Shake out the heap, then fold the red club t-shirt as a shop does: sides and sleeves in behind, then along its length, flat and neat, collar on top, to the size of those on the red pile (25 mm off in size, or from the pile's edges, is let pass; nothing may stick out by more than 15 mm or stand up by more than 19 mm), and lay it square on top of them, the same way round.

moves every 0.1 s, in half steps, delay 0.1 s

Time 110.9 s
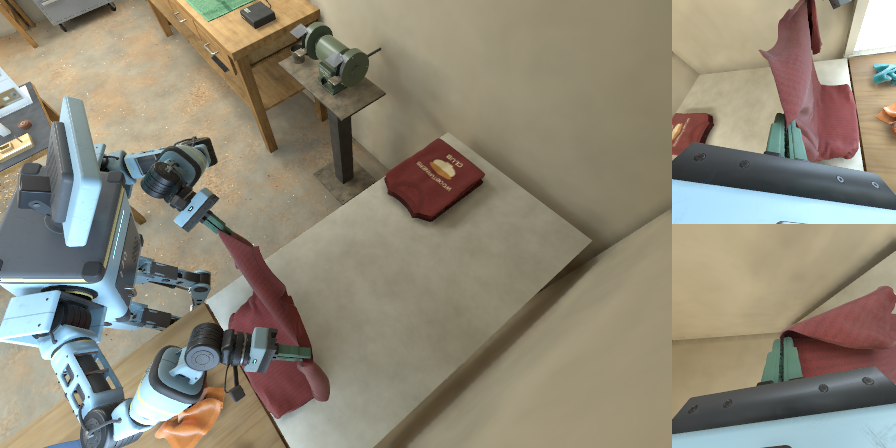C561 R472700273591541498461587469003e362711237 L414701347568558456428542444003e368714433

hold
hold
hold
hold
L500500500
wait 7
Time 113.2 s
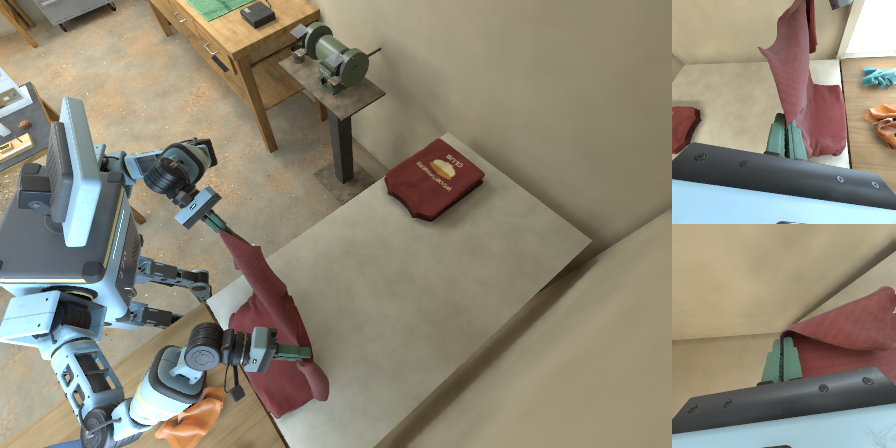C561 R472700274591541498461587469003e363710237 L414700347559564451423526442003e369714432

R503496500 L500496500483500528500
R503496500 L500496500483500528500
R501496502 L501496502483500528500
R501494502 L501494502482500529500
R503494500 L500494500482500529500
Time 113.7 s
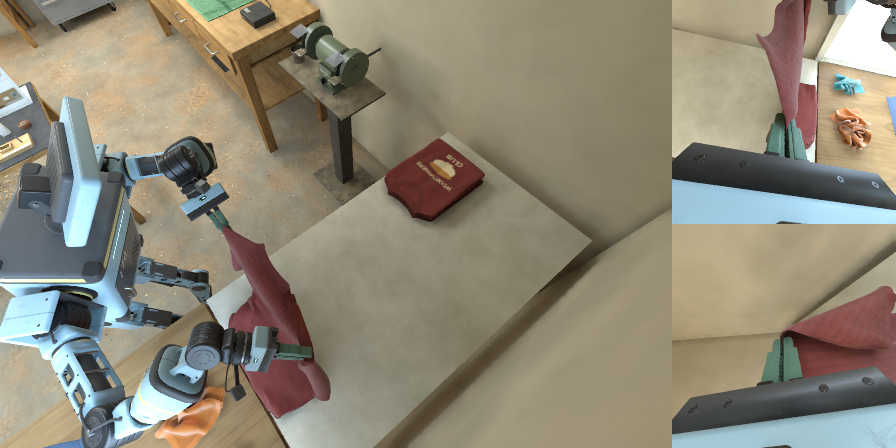C561 R473698274591541498461587469003e363710238 L415699348539569439420492440003e369716429

R503496500 L500496500483500528500
R504496502 L501496502483500528500
R502494503 L501494502483502528500
R501494502 L500492500483502528500
R503496500 L500492500483500528500
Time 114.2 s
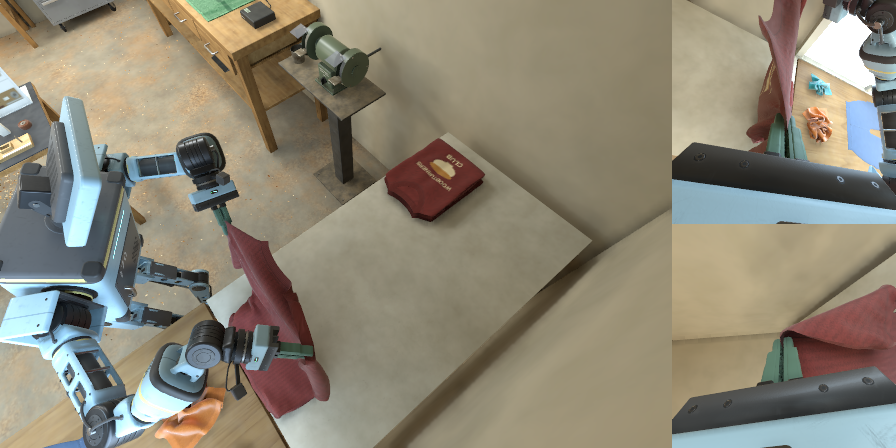C561 R474697274591541498460587469003e364709239 L415698348520567429426463444003e369717427

R503496500 L501492502485500526500
L501494502487500522500
R500498500 L500496500490500517500
L500498500494500509500
hold
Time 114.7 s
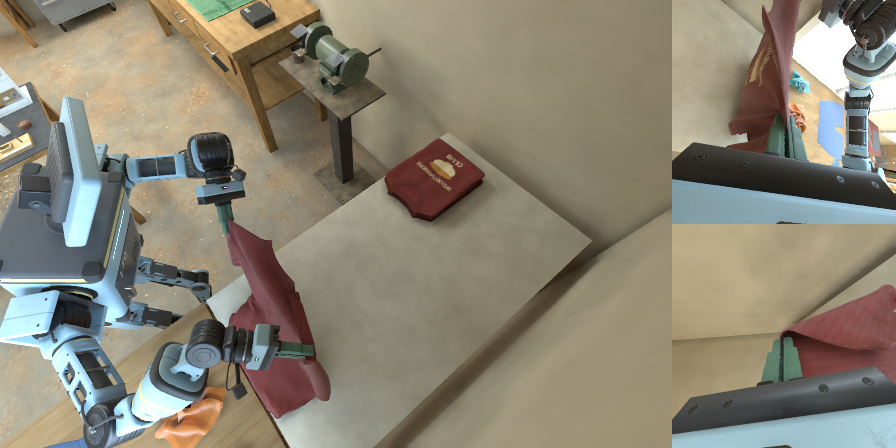C561 R474697274591541498461587469003e364709239 L415697348510563423433447448003e369718425

hold
hold
hold
hold
R500500497
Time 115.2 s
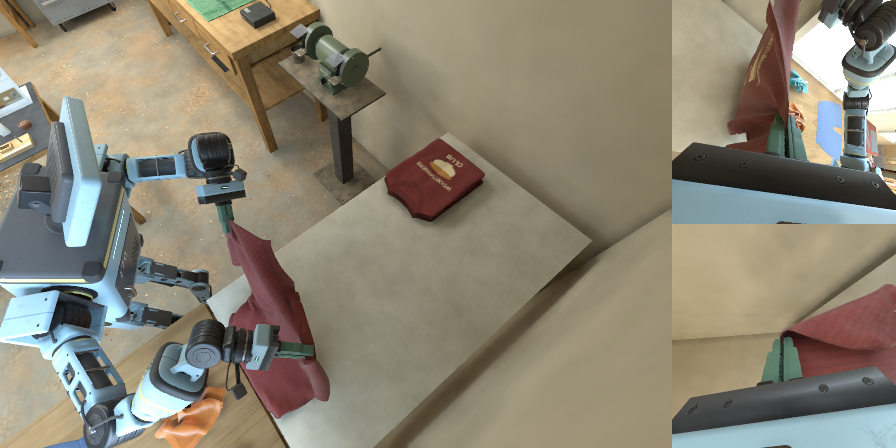C561 R474697274591541498461587469003e364709239 L415697348510563423433447448003e369718425

hold
hold
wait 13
R502500496 L502500496 B499502500
R504500492 L504500492 B498504500
R506500488 L506498491 B497506500
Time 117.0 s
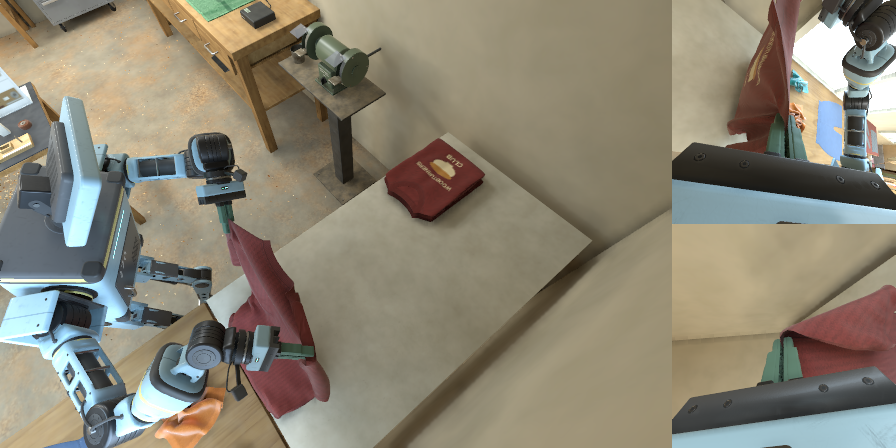C561 R474697274591541498461587469003e364709240 L415697347510563423433447448003e369717425

R509498486 L508498487 B497508500
R511500482 L511498482 B496510500
R513500480 L514498479 B495512500
R513498478 L515500476 B494513500
R514498475 L514500475 B494514500
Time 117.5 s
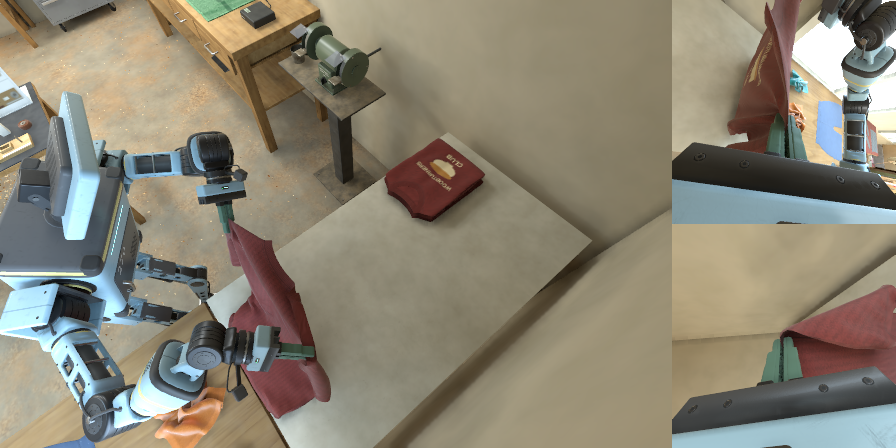C561 R474697274591541498460587469003e361709246 L415697348510563423433447448003e366714425

R515498474 L514498475 B494514500
R516500475 L516498475 B494514500
R516500475 L516500475 B494513500
R515498476 L513500478 B495512500
R512498479 L513498478 B495511500
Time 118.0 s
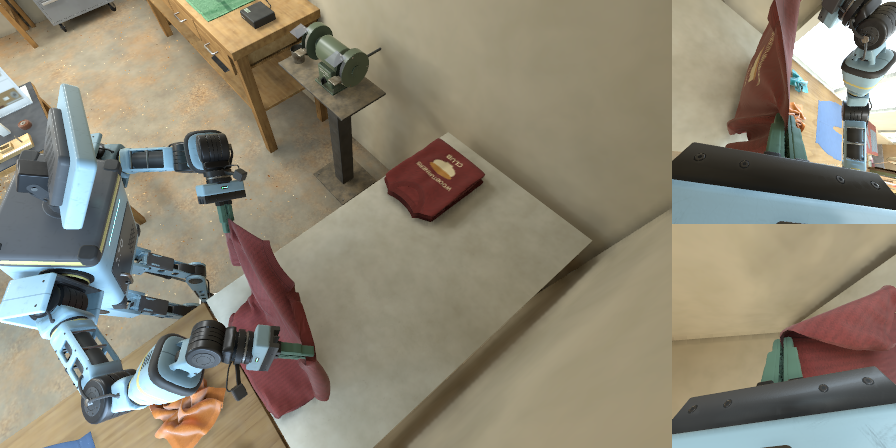C561 R474697274591541498460587469003e358709254 L415697348510563423433447448003e361710426

R511500482 L513500480 B496510500
R509500486 L509500486 B496509500
R506500488 L507500490 B497506500
R504500492 B498504500
L501498494
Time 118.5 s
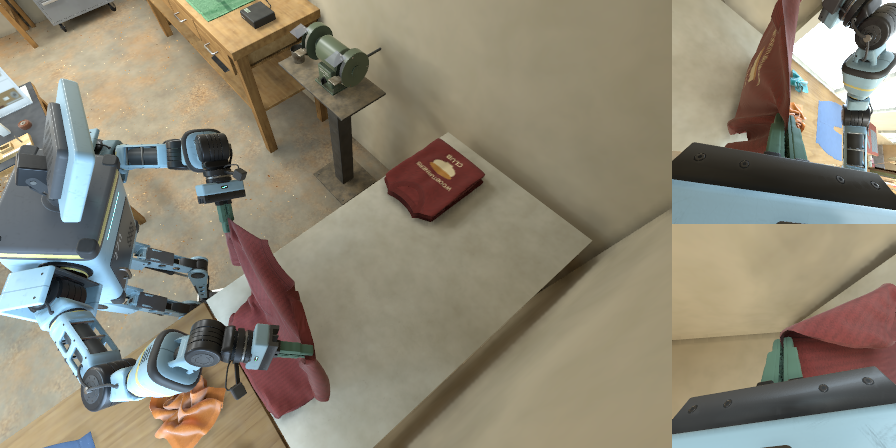C561 R474697274591541498461587469003e356708258 L415697348510563423433447448003e358707426

R499502496 L499500496 B501501500
R494500495 L495500496 B504501500
R488500491 L490500493 B506503500
R487502490 L487500490 B508505500
R483502488 L483500488 B510506500
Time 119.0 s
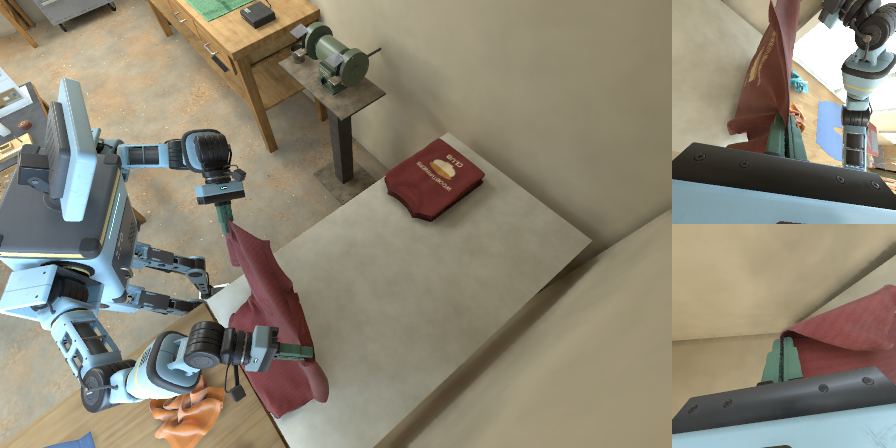C561 R474697274591541498461587469003e356709258 L415697347510563423433447448003e361708427

R481500484 L479500486 B511507500
R480500483 L480500483 B512507500
R477500482 L477500482 B513507500
R478500484 L477500482 B513507500
R481500484 L481502484 B511507500
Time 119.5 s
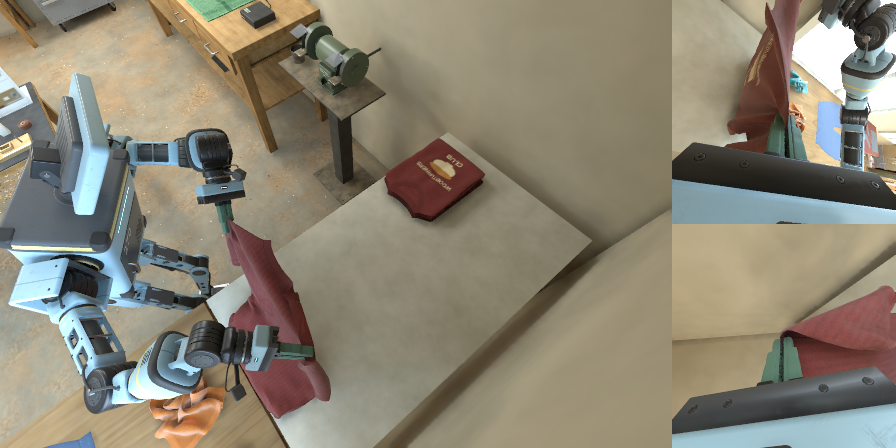C561 R474697274591541498461587469003e357710257 L415697348510563423433447448003e367711431

R482500486 L482500486 B510506500
R483498488 L480498487 B508505500
R487500490 L487500490 B506504500
L494500495 B504502500
R496500498
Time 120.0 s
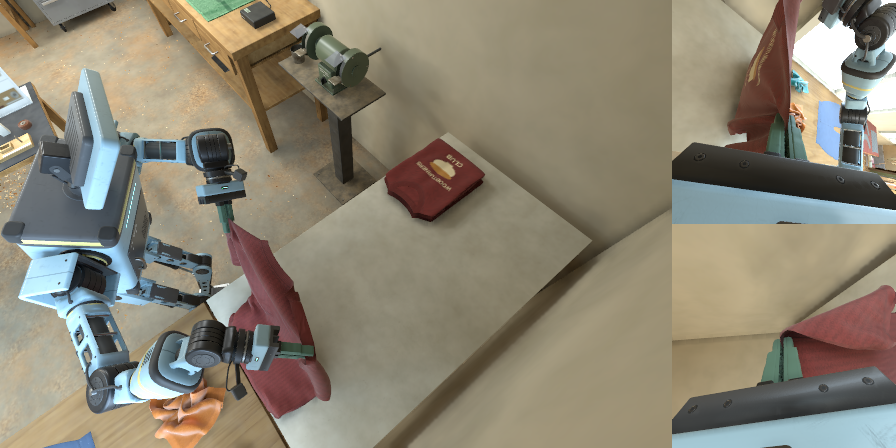C561 R474697274591541498461587469003e358711257 L415697348510563423433447448003e371713433

R499500498
hold
hold
L500500500
hold
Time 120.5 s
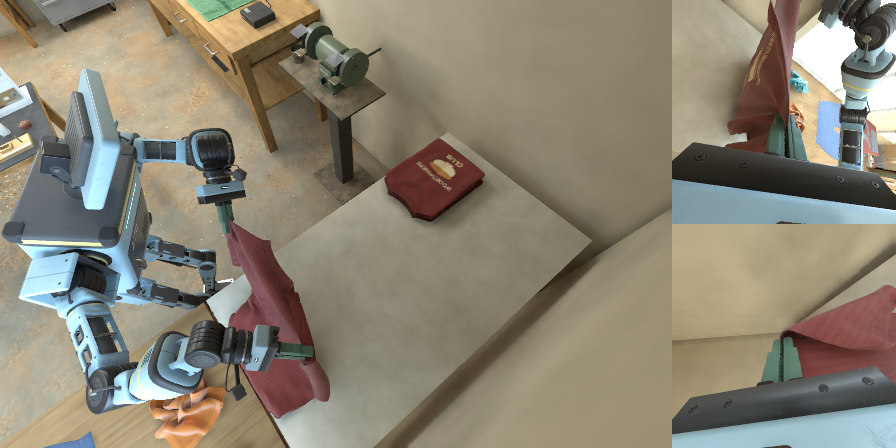C561 R474697274591541498461587469003e357711257 L415697348510563423433447448003e371713433

hold
hold
hold
hold
R507510510 L506510508
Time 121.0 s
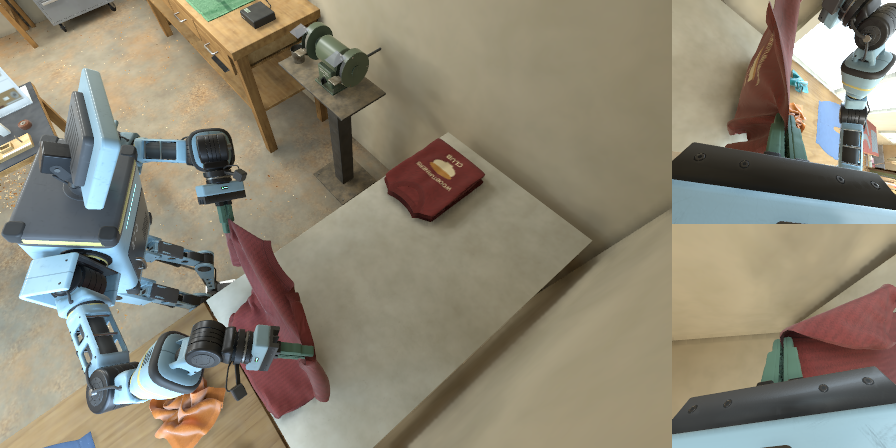C561 R474697274591541498461587469003e358711257 L415697348510563423433447448003e371713433

R516522518498500501500 L513522518
R527536530496502501500 L523536528500500503500
R533542537496502501500 L530544533498498504500
R536548541494502502500 L529550535499498506500
R535550539494502502500 L529550535
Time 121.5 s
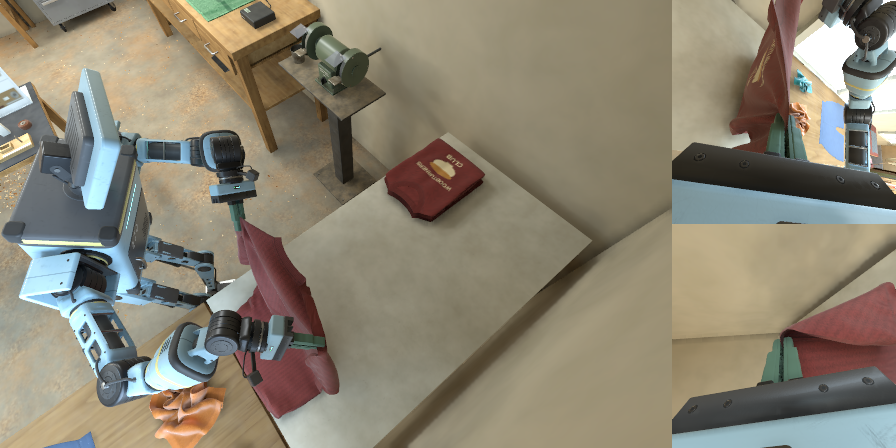C561 R482708283591542495459585467003e363713262 L422708356509563423435445448003e371720438

R536548538496502501500 L529550535500500503500
R536550538496502501500 L531550534498498504500
R535550539496502501500 L531550534498498504500
R535548539496502501500 L531550534501498504500
R536548538496502501500 L531550534
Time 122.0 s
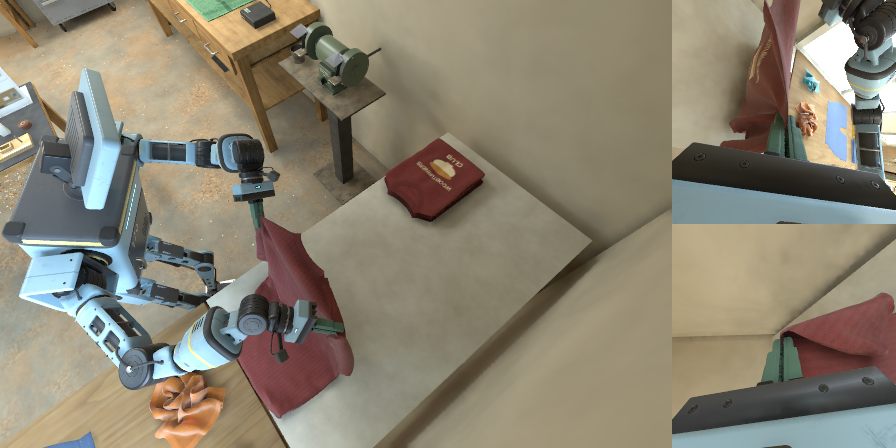C561 R491721293590543492457583465003e371717271 L430721364508563423437443447003e371727442

R536548538 L529548535502500503500
R536552541497500500500 L529550535
R535550539 L530550533502502503500
R536550538 L531552534
R536548538 L531548534504500502500
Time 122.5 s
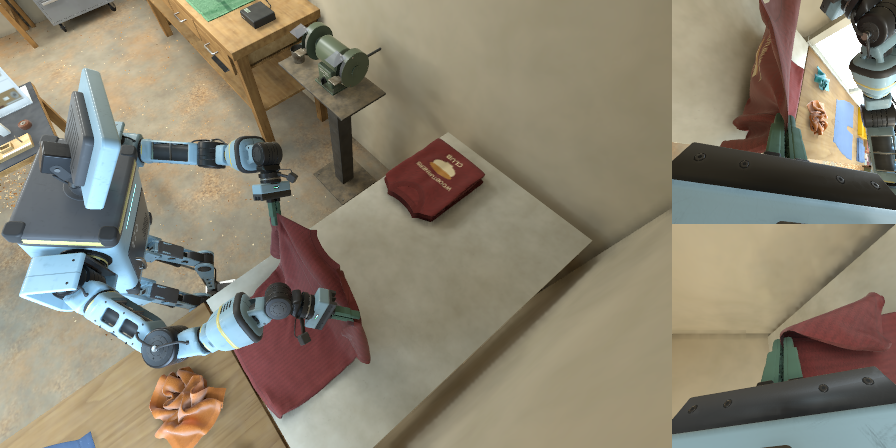C561 R501735303590543491457582463003e379722283 L438735373505565424438442447003e371730444

R536548538497498500500 L531550534504500502500
R535546536 L531546531504500502500
R529540528497500500500 L525540526
R520528520 L517526520501500502500
R510514510 L510514510
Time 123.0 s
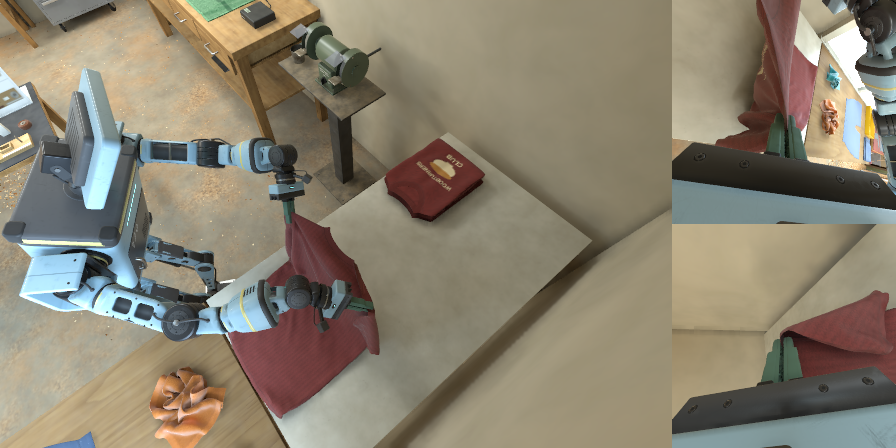C561 R509747312590543491457582462003e384725299 L445747381503567426439442446003e371727443

hold
hold
hold
hold
hold
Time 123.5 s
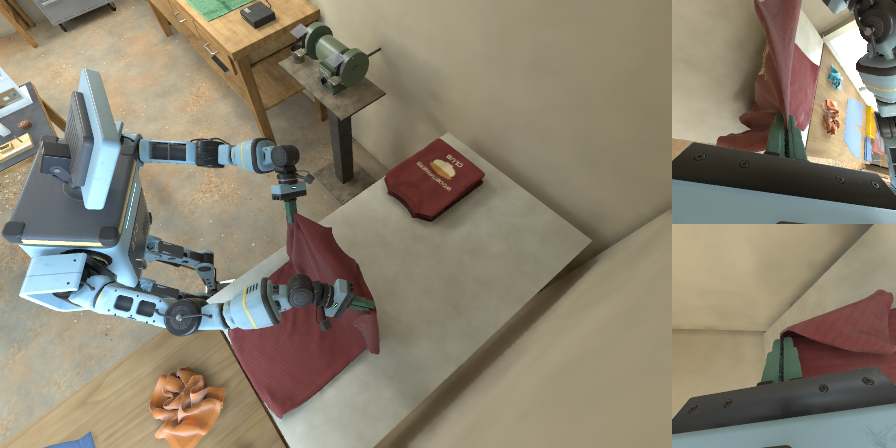C561 R510747312590543491457582462003e384725300 L445747381503567426439443446003e371726442

hold
hold
hold
hold
hold
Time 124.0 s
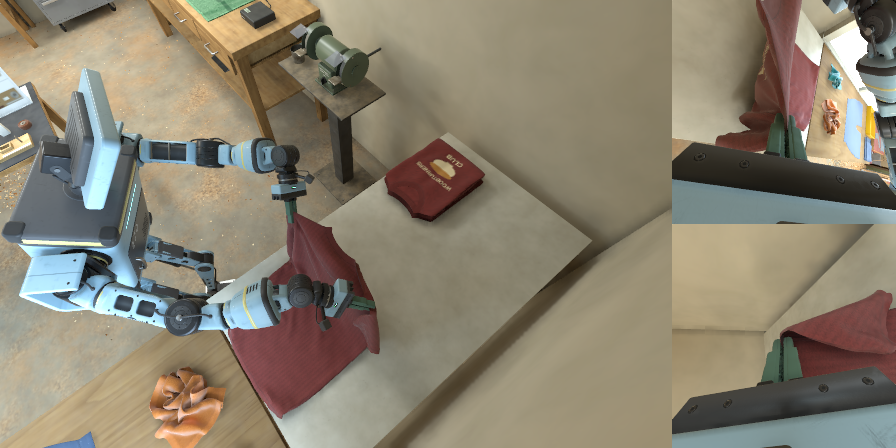C561 R510747312590543491457582462003e384725300 L445747381503567426439443446003e371726443

hold
hold
hold
hold
hold
hold
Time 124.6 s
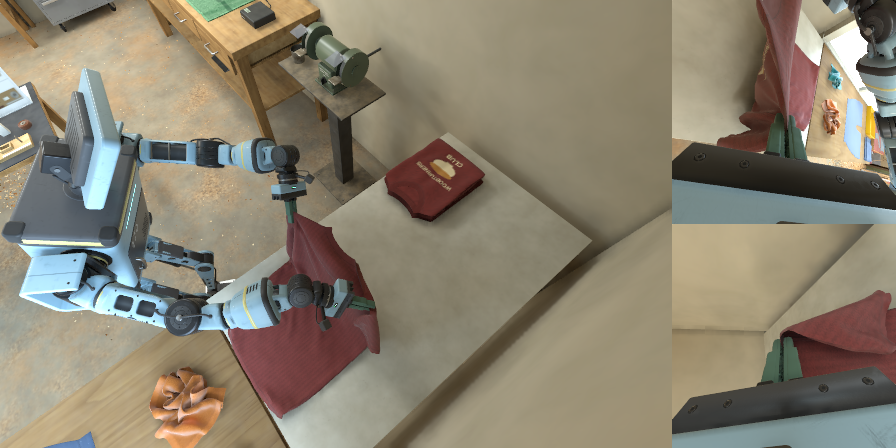C561 R510747312590543491457582462003e384725300 L445747381503567426439443446003e371726443

hold
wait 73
L500498500502500499500
R498492501 L498492501505500494500
R496484501500502497500 L497484502509500488500
R494472499 L497476502514500482500
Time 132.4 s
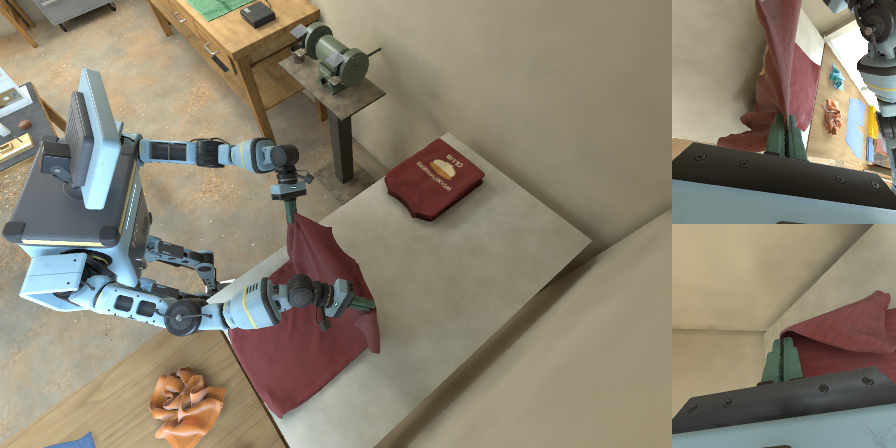C561 R509745312590542490458582462003e384724299 L445745382506569428436448444003e371727444

R493468498500502497500 L496468501519500476500
R490462497502504496500 L494464502520500473500
R490462497 L494462502520500473500e499492526
R493458500502502496500 L495462504521500472500
R493458498502504496500 L497460502521502472500
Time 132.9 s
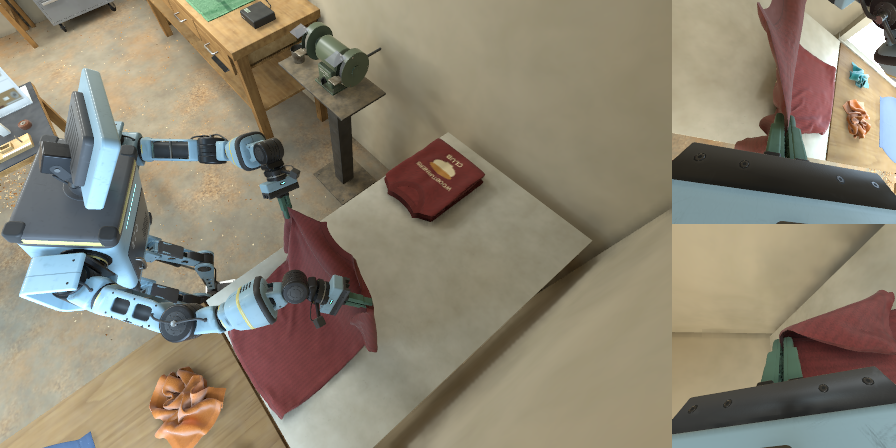C561 R507735312591539489459584464003e383721295 L444735382525577442426476437003e371726450

R492460496500504497500 L497460502520502473500
R493458498500502497500 L496456501520500473500
R492456499502502496500 L496456501521500472500
R490456497502504496500 L497456502521500472500
R492456496500504497500 L497456502521500472500
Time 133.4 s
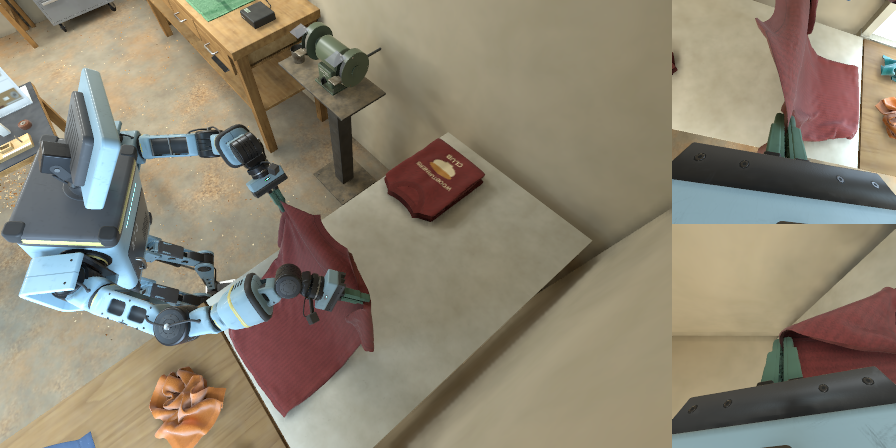C561 R505724311592537487461586467003e383717292 L443725382544578455424506436003e371721453

R492454496500502497500 L496454501521500472500
R492454496502502496500 L497452500522500473500
R492452496502504496500 L497454500524500475500
R490452497502504496500 L496454501524500475500
R492452499502504496500 L497452502524498475500
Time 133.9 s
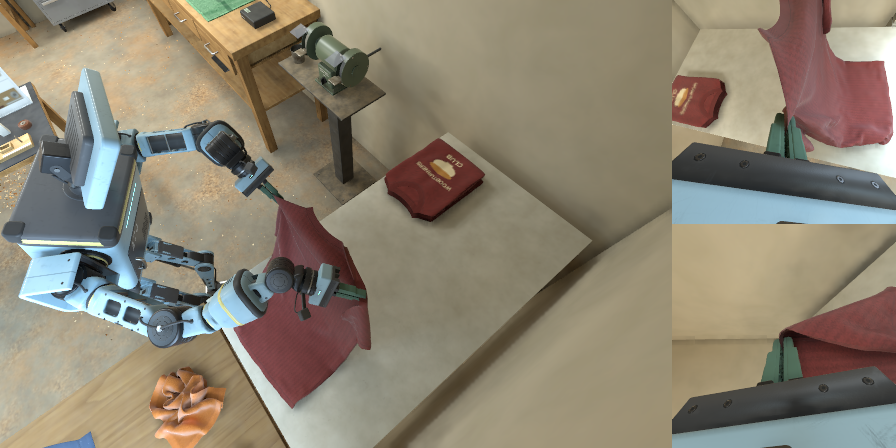C561 R503710310593534484463588469003e382712291 L442711383565571472430541441003e371713453

R492450496502504496500 L498450501525498476500
R492450496500504497500 L496450498526500475500
R491448494499504496500 L496448498526500475500
R491448494501504494500 L494446499524498475500
R491444494502504496500 L494444499524498475500e494456492
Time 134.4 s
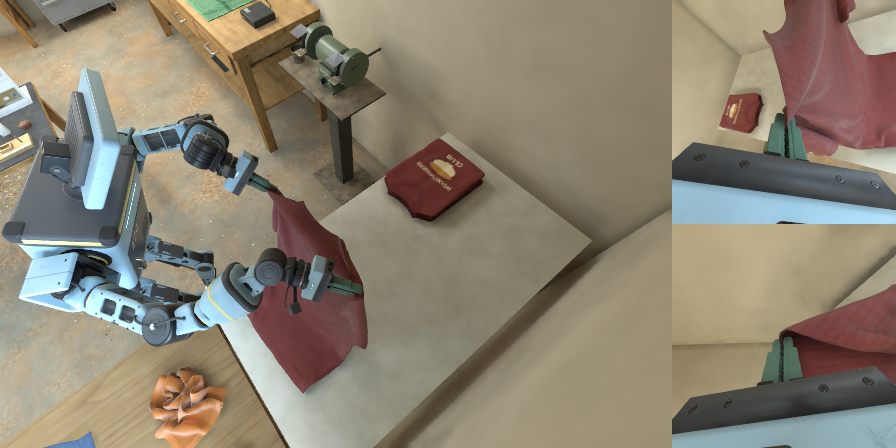C561 R500696309593531481465589472003e382706292 L442697382580558488444568453003e370703451

R490442493502504496500 L494442499526498475500e491456494
R490438493502504496500 L494438499525500476500e491460492
R490434493502502496500 L492434496524500475500e491458492
R487428492504502492500 L488428494522500476500
R484416492506504488500 L486416491521500474500
